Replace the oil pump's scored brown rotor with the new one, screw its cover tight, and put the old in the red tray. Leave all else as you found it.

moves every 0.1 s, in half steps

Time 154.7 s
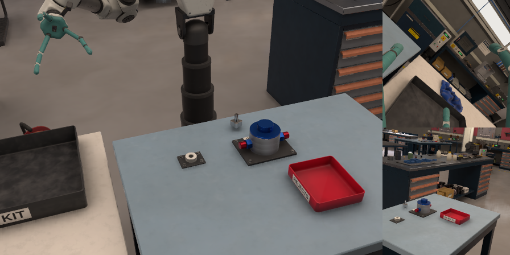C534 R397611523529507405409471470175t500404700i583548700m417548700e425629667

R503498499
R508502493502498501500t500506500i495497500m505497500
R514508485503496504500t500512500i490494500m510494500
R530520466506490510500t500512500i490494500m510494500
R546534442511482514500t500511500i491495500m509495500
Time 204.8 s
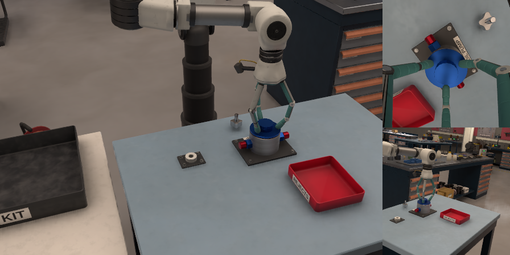C534 R547659487500600500577500564055t500466700i529517699m470517699e458577508

R501498503500642500500
R501498503500642500500e499514502
R501498503500642500500
R501498503500644500500
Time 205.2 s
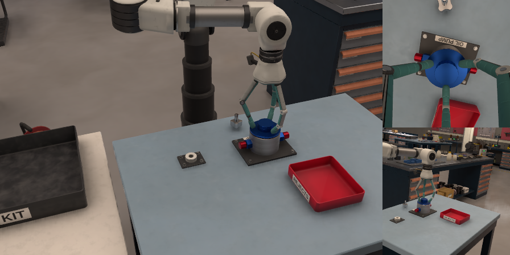C534 R547659487500600500600500501055t500466700i529517699m470517699e458580508

R501498503500644500500e501516503
R501498503500644500500
R501498503500644500500
R501498503500644500500e498516504
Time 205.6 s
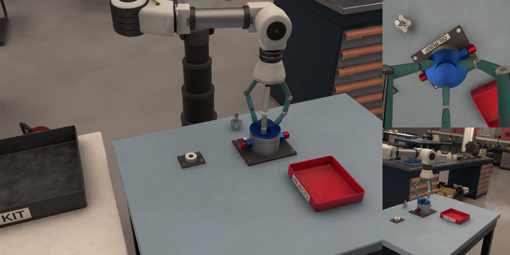C534 R547659487500600500565500424055t500466700i529517699m470517699e458583509

R501498503500644500500
R500498504500644500500
R503498504500642500500e500518504
R503496504498642499500
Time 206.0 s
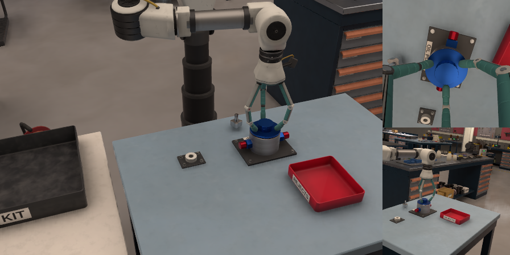C534 R547659487500600500493500400055t500466700i529517699m470517699e458585509

R501498503500634500500
R501498503500622500500
R501498503500602500500e503514504
R501498503500580500500
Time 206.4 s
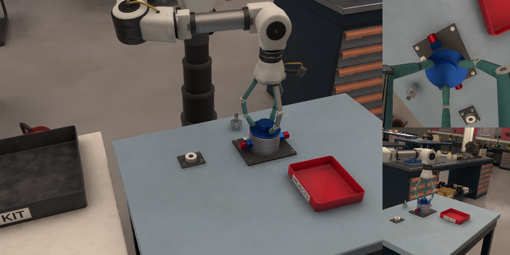C534 R547659487500600500436500423055t500466700i529517699m470517699e458589510

R501498503500550500500
R501498503500526500500
hold
hold
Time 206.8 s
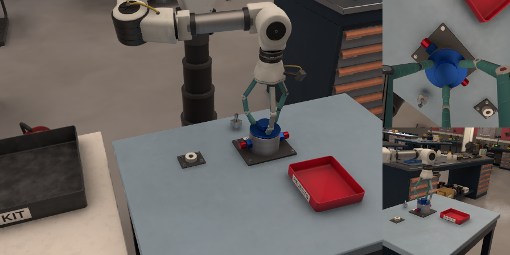C534 R547659487500600500417500444055t500466700i529517699m470517699e458589510

hold
hold
Rt500506500i496498501m504498501
hold
R501500503499498502500t500506500i496498500m504498500
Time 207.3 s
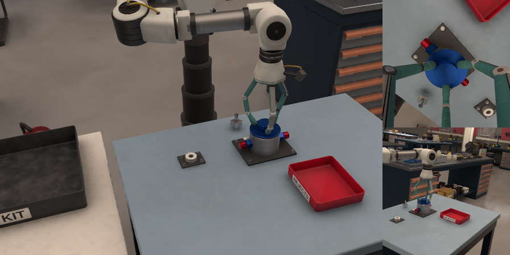C534 R547659487500600500417500444046t500471700i526515700m473515700e458589510

Rt500502499m503499499
R501502503t500510498i488493497m512493497
R501502503498496499500t500518495i478487493m523487493
R501500503498484499500t500527491i467481487m533481487
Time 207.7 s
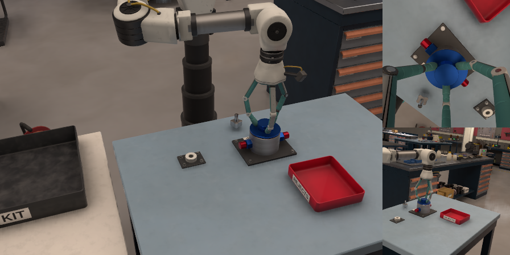C534 R547660487500600500418500443038t500475699i522513699m478513699e459589510

R499500502500468500500t500523492i473484489m528484489
R499498502500442500500t500517495i480487492m522488492
R498498504500418500500t500513497i485489495m517490495
R498498504500392500500t500511497i487490495m515492495e496480494
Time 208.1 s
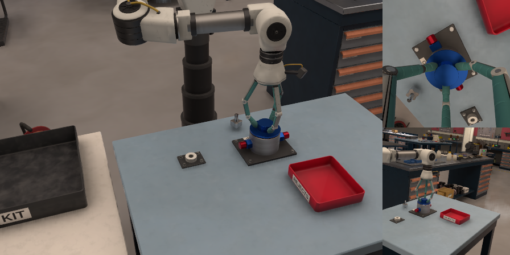C534 R547660487500600500439500421038t500475698i521513699m477512699e458589510

R499498502499374502500t500511498i488491496m514492496
R499498502499362502500t500510498i489491496m514493496
R499498502500358500500t500512498i488490496m515493496
R499498502500356500500t500511497e495478496
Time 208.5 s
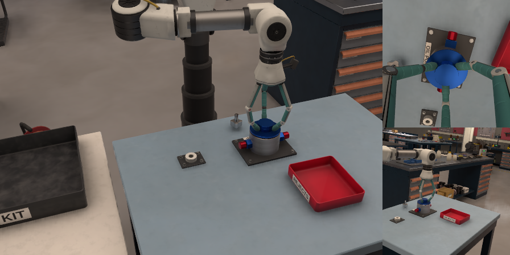C534 R547660487500600500508500400038t500474699i521513699m477512699e458585509

R499498502500356500500i489491496m514494496
R501498503498354499500t500510498i490491497m513495497
R501498503500354500500t500510498
R502498501500354500500t500512497i488489496m515493496e499482497
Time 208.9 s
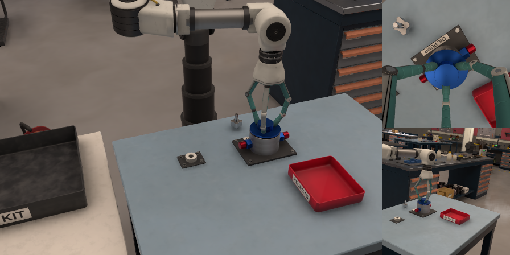C534 R547660487500600500569500428039t500474699i522514699m477513699e457582509

R502498501500356500500t500511497i489490496m514493496
R502498501500356500500t500510498m513494496
R501498503498356499500i490491496
R503498504498354499500e502482496
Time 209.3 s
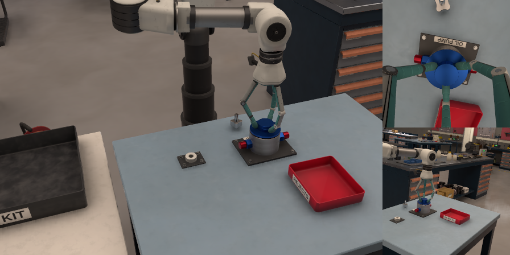C534 R547660487500600501600500507039t500474699i522513699m478513699e458580508

R503498504500354500500
R503498504500354500500
R503498504500354500500t500511497i489490496
R501498503500354500500
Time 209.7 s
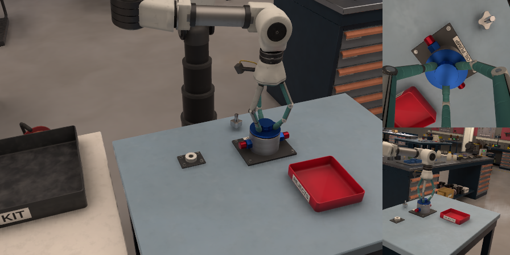C534 R547660487500600500565500576039t500474699i522513699m477513699e458577508

R501498503500354500500e501486498
R503498504500356500500t500512497i488489496m515492495
R503498504500356500500t500514497i486488495m517491495
R502498505500356500500m518491494
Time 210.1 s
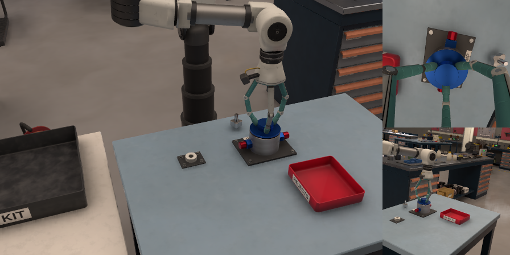C534 R547660487500600500493500600038t500474699i522513699m478513699e459575508

R500498504500356500500i485488495e501488498
R500498504500364500500t500513497i486488495m516491495
R500496504500376500500
R501498503500396500500i487489496m515492496
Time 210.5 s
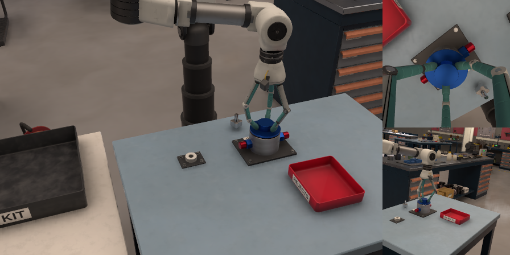C534 R547660487500600500428500570038t500474699i522512699m478512699e459574507

R501498503500418500500
R501498503500448500500
hold
Rt500511497i488490496m513492496
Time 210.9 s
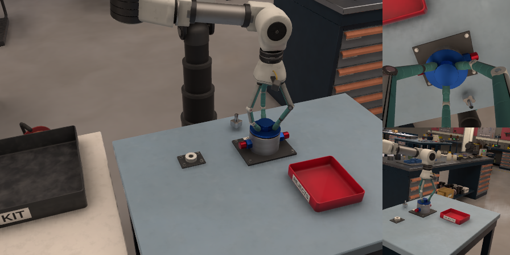C534 R547660487500600500412500547038t500474699i522512699m478513699e458573507

Ri489491496m513493496
Ri490491496m512493496
Ri489490496m513492496
Rt500509498i491492497m511494497
R501496503t500503499i497497499m504498499
R501494503t500499500i501500500m499500500
R501492503499502502500t500499500i501501500m499501500
R501492503499506502500t500499500i501501500m499501500
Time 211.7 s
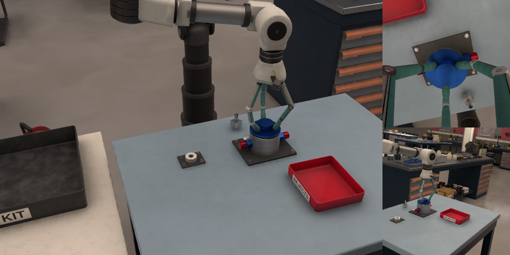C534 R547659487500600500412500547043t500472699i524513699m476514699e458573507

R501492503500518500500t500498500i502501500m498501500
R501494503500536500500t500494500i505503500m495503500e503496499
R501496503500562500500i505503500m495503500
R501498503500588500500
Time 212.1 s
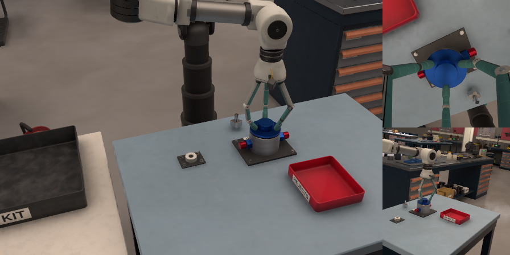C534 R547659487500600500424500565054t500466699i529516699m471517699e459573507

R503498504500612500500
R501498503500628500500e497508501
R501498503500638500500
R501498503500642500500
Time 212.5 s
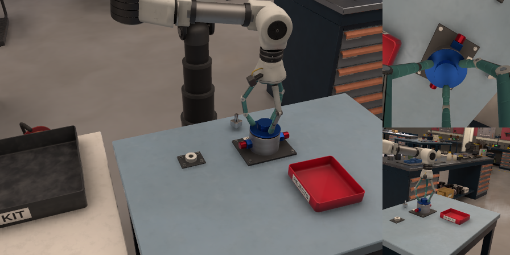C534 R547659487500600500472500596055t500466699i529517699m470517699e458574507

R501498503500644500500t500500501
R501498503500644500500e502510501
R501498503500644500500
R501498503500644500500
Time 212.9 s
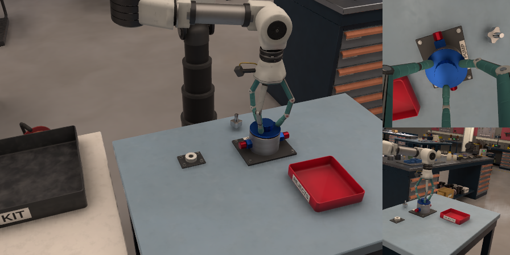C534 R547659487500600500556500583055t500466700i529517699m470517699e458576508

R501498503500644500500
R501498503500644500500e495512502
R501498503500644500500
R500498504500646500500
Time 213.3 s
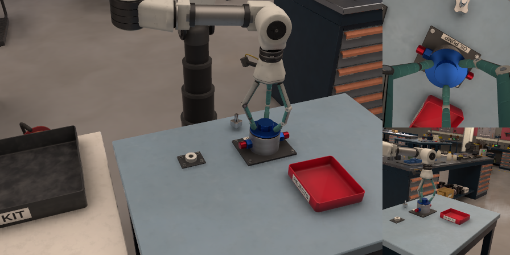C534 R547659487500600500596500529055t500466700i529517699m470517699e458578508

R501498503500646500500
R501498503500646500500e496514503
R501498503500644500500
R501498503500644500500
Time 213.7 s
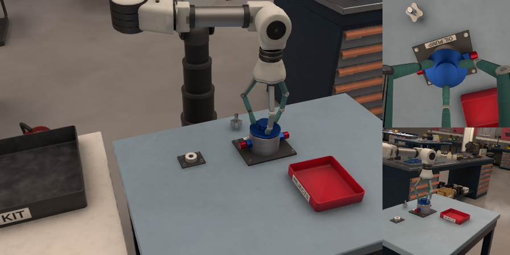C534 R547659487500600500583500444055t500466700i529517699m470517699e458580508

R501498503500644500500
R501498503500644500500e498516504
R501496503500644500500
R503496504500644500500
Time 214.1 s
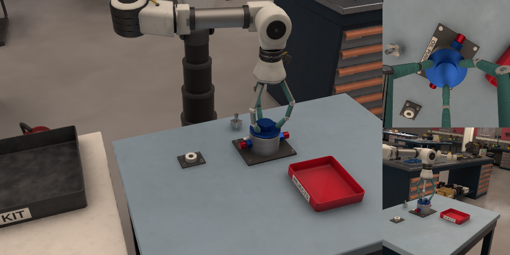C534 R547659487500600500528500404055t500466700i529517699m470517699e458583509

R500498504500644500500e500518504
R501498503500644500500
R501498503500636500500
R501498503500624500500
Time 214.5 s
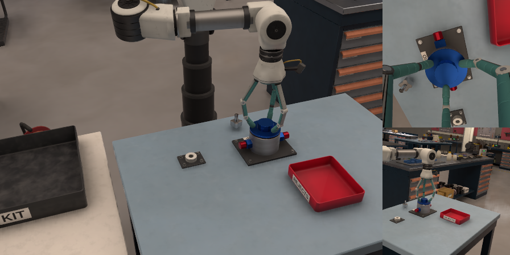C534 R547659487500600500446500416055t500466700i529517699m470517699e458586510

R501498503500602500500e501512503
R501498503500580500500
R501498503500550500500
hold
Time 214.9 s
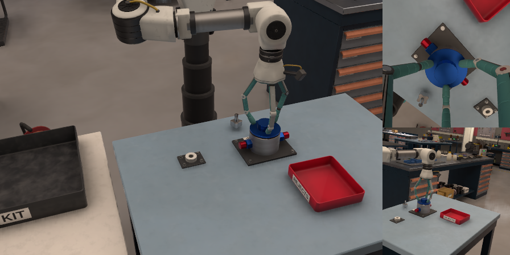C534 R547659487500600500416500446055t500466700i529517699m470517699e458588510

R501498503497510501500
hold
hold
R503498504500500500500
Rt500503499i498499500m502499500
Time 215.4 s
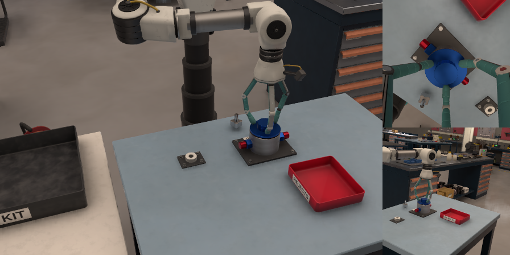C534 R547659487500600499415500448055t500466700i529517699m470517699e458588510

Rt500505499i496498500m504498500
R501500503t500505500
R501500503500498500500t500504500i496498500m504498500
R501502503t500503500i496498500m504498500
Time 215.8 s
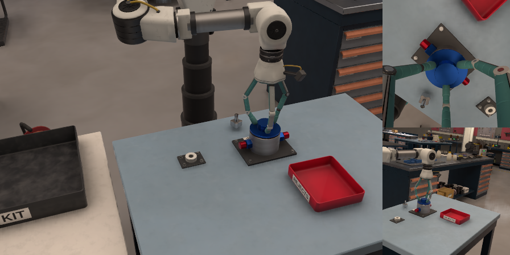C534 R547659487500600500415500448045t500472699i525515699m474515699e458588510

Rt500509498i487493497m513493497
R501502503500494500500t500523493i471483489m529483489
R501500503500484500500t500533487i459476480m541476480
R501498503500468500500t500527490i465480484m536481484
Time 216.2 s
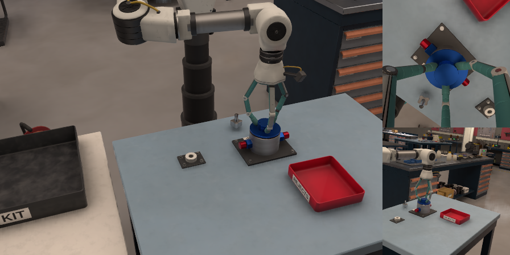C534 R547660487500600500417500445037t500476698i521513698m477511698e458588510

R501496503500444500500t500523493i470482488m532485488
R501496503500420500500t500521494i473482489m530487489
R501496503500394500500t500520494i474482490m529487490e495482496
R501496503500374500500t500519494i475483490m528488490
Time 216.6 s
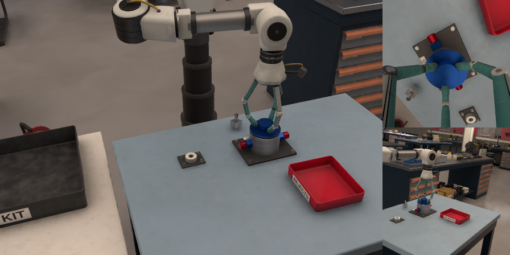C534 R547660487500600500442500418037t500476698i521513698m477511698e458587510

R501496503500362500500t500518495i476484491m527489491
R502496501500358500500e495478496
R502496501501356498500
R502496501501356498500
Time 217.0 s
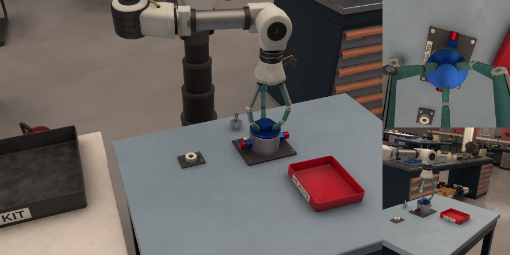C534 R547660487500600500513500401037t500476698i521513698m477512698e458584509

R501496503500354500500t500518495i477485491m526490491
R503496504500356500500t500517495m525489492e500480496
R503496504500356500500
R503496504500356500500i476486491m524489492
